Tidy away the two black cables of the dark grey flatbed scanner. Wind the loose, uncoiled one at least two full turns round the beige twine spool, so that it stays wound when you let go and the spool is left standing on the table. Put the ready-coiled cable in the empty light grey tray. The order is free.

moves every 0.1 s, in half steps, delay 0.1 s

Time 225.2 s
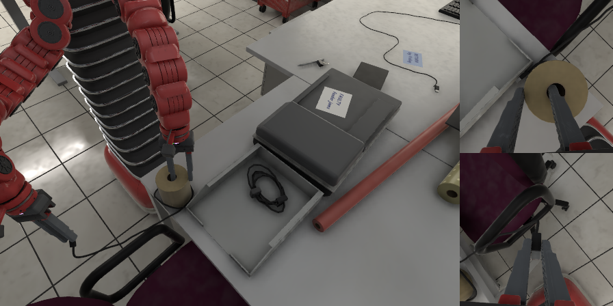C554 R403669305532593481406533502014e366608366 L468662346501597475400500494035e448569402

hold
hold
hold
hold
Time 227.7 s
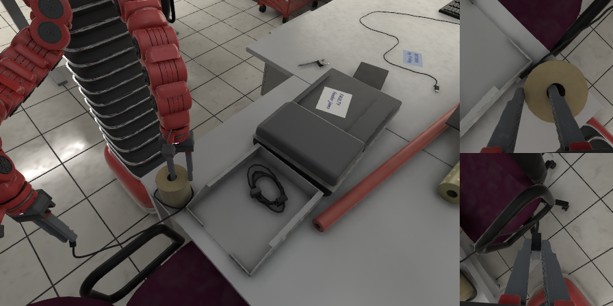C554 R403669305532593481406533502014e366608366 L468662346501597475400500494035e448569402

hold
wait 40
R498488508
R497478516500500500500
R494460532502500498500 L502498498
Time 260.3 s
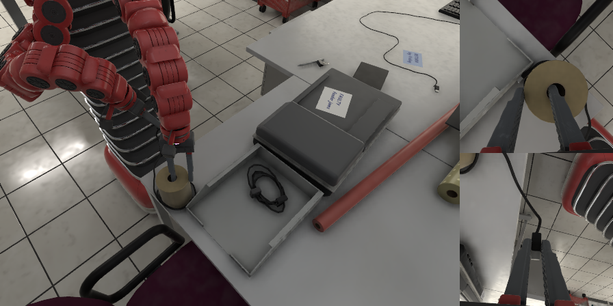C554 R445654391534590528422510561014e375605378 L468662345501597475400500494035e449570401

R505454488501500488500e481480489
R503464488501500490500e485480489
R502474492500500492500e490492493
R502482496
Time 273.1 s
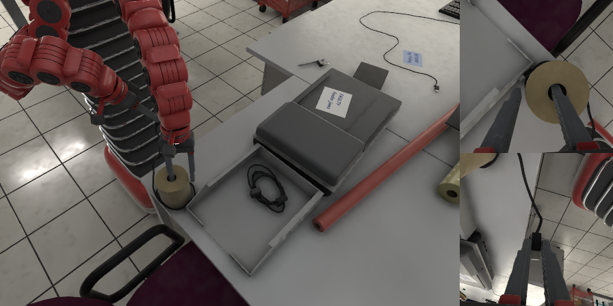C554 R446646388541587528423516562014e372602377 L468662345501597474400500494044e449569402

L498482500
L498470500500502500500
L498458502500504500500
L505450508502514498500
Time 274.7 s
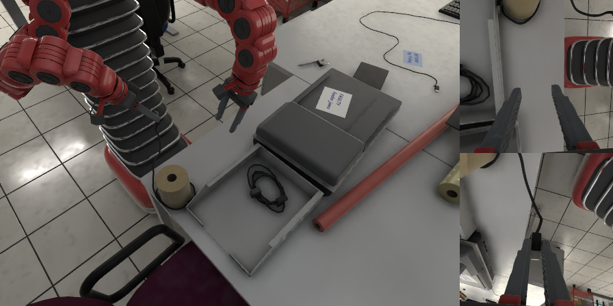C554 R446647388541587528423516562014e372603376 L501643386470595506433474570044e487560413

Re502494500 L609470653506544528500e653476559
L607472647504540526500e644482563
L598474638503536524500e638488569
L577474611503530520500e609494557
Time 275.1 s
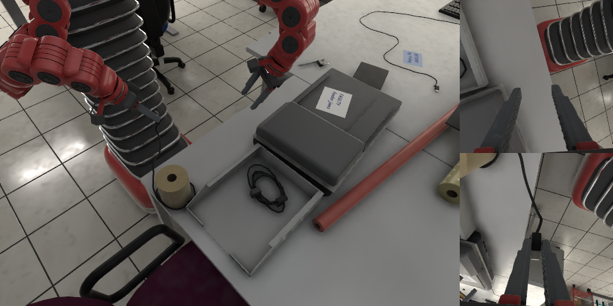C554 R446646388541587528423516562014e371602377 L518639408460590517454464581044e508555421

L555482584503522516500e578502543
L531488550e548504527
Le525508514
L503496510500502502500
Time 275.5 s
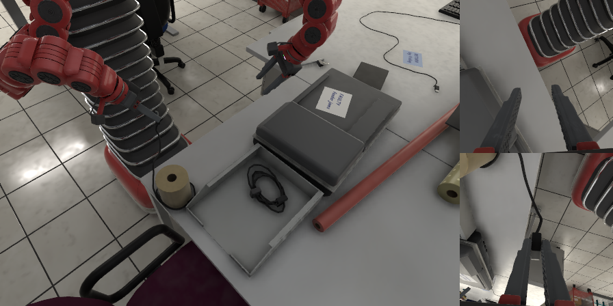C554 R446646388541587528423516562014e371602377 L525637418456587522465460585044e519554427

hold
hold
hold
R508498502498504502500
R518502505496510504500
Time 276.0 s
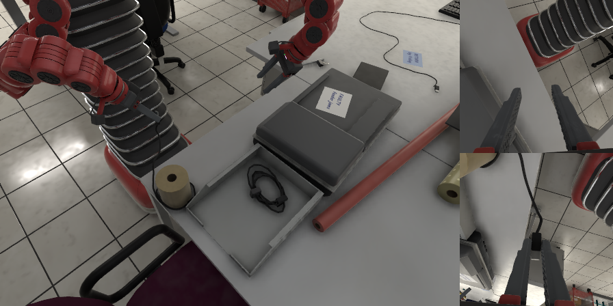C554 R446646388541587528423516562014e372601377 L525637419456587522465460585044e519554427

R536506506492518505500e538502500 L500498502
R552512509490524507500e558508504
R568516508485532509500e576504507
R578520507483536513500e596496508
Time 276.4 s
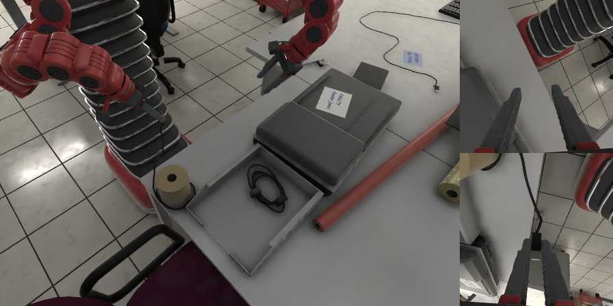C554 R451648389540589521428516568014e379602377 L525637418456587522465461585044e519554427

R584528501481542519500e620494511
R588532495478548525500e641494519
R589536485478554529500e658504530
R590538477478560533500
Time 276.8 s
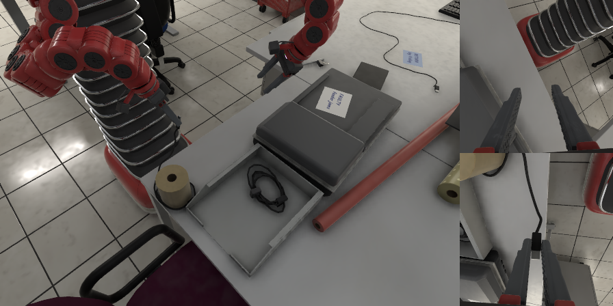C554 R464653389533594505443515581014e398601379 L525637419456587522465461585044e519554427

R586538467480564533500
R581536459484570529500
R569530448489574521500
R560524440493578512500
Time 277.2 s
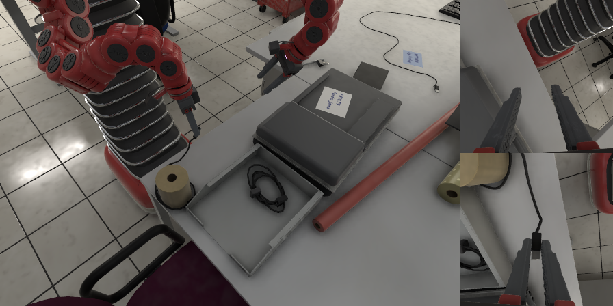C554 R478659383515598490470515594014e422602386 L525637419456587522465461585044e519554427

R548516429498580498500
R541510420503582488500
R527506414505584480500
R517504413508584474500
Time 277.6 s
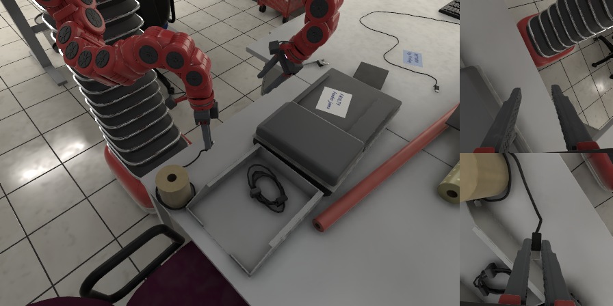C554 R486662373509598485511514598014e432602388 L525637419456587522465461585044e519554428

R507500412506586472500
R501496414506586470500
R495494420506582470500
R488492427506576472500
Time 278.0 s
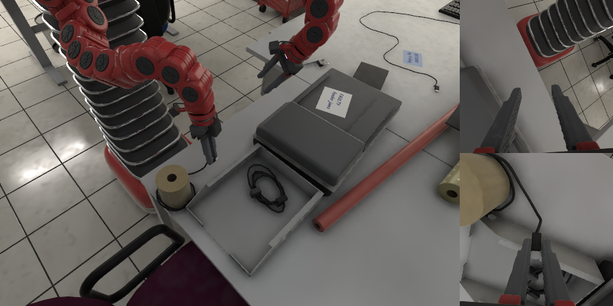C554 R488662360515597484554506584014e430602384 L525637419456587522465461585044e519554428

R490492441505560476500
R491494457503544482500
R493496476503526490500
R495496488500514494500
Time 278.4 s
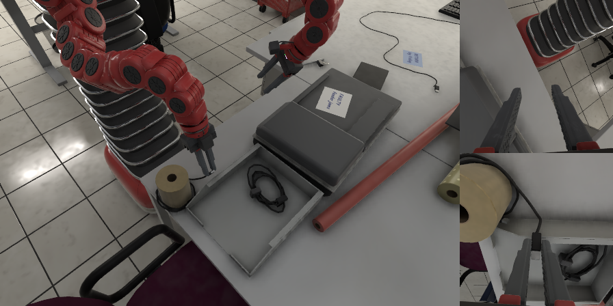C554 R487662351521596480578496563014e426602381 L525637419456587522465461585044e519554428

hold
hold
hold
R500498502
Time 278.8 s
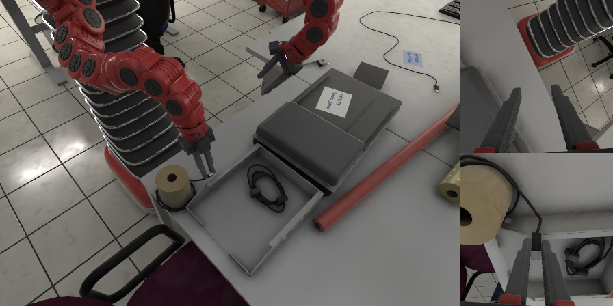C554 R486662350521596480580495559014e425602381 L525637419456587522465461585044e519554428

hold
R500496502 L498504502
Re506510496 L498512502e498526498
L498524502
Re506520492 L498534502e498546498
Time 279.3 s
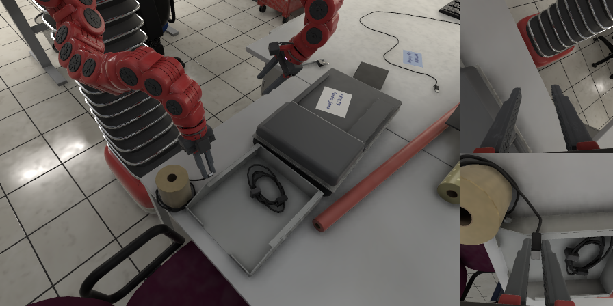C554 R486662350522595480580495559014e425603381 L525639419456587522465461585044e519556427

Re508520493 L498536502e500548498
R496500500 L498534502
R496500500 L498524500
hold
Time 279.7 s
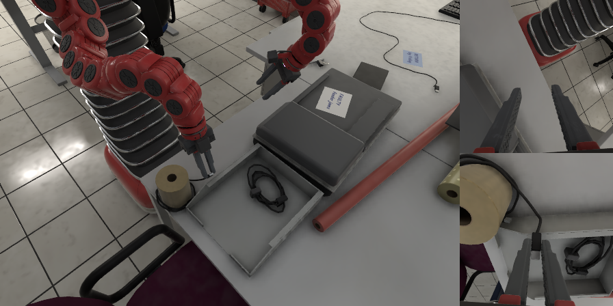C554 R486661350521595479580495559014e426606380 L525644419456587522465461585044e519561427

hold
L498500502
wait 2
R496498496504506500500
R495498490510514501500
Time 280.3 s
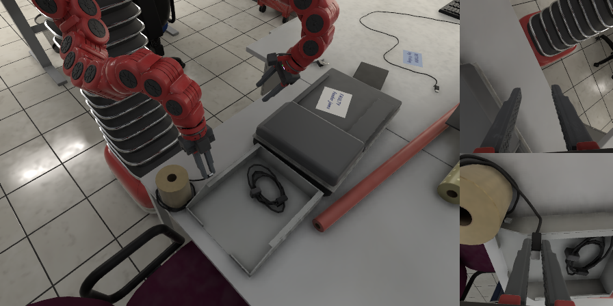C554 R486662350521596480580495559014e426606380 L525645419456587522465460585044e519562427

R489498477520530501500
R484498467528542502500
R480498459536554502500
R475500454542562503500
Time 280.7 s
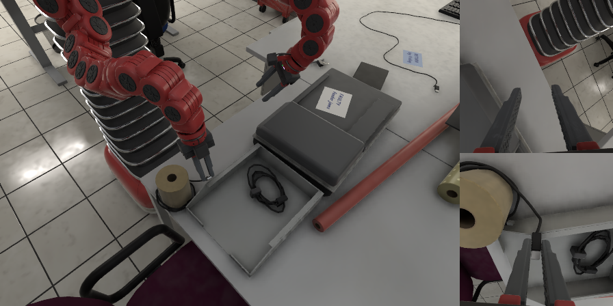C554 R485662346518597487588489546014e430603377 L525645419456587522465461585044e519562427

R471504456544566503500
R466508460546566505500
R464514464546562503500
R464516468546558503500
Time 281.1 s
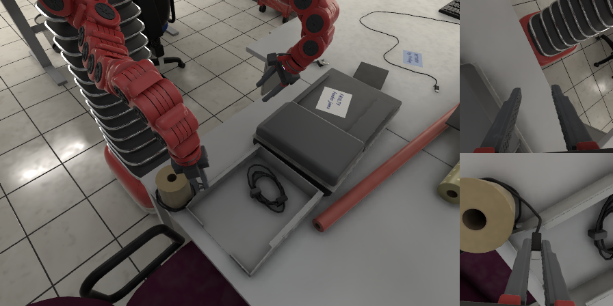C554 R481663338516599506598484509014e439594372 L525645418456587522465461585044e519562427

R464518470544554499500e506444404
R462518472542550497500e476454394
R462518474536544494500e456474399
R461518476533540490500
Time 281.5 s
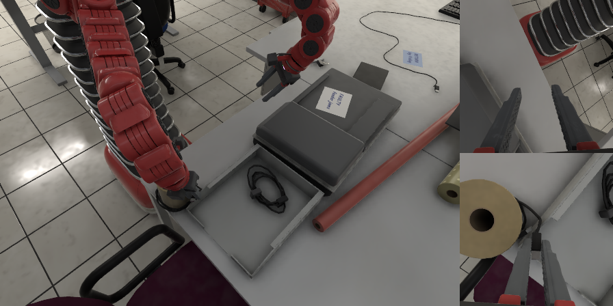C554 R476667334520595524596485477014e438587358 L525645419456587522465461585044e519562427

R465516480529534488500
R467520484525530484500
R473520488519526479500
R474522492515522477500
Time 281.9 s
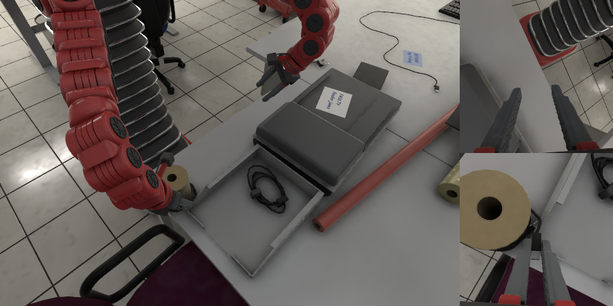C554 R471670331531589534590485458014e428589348 L525645418456587522465461585044e519562427

R478520497513518477500
R480518497511516481500
R486514499509512485500
R490508501507510488500
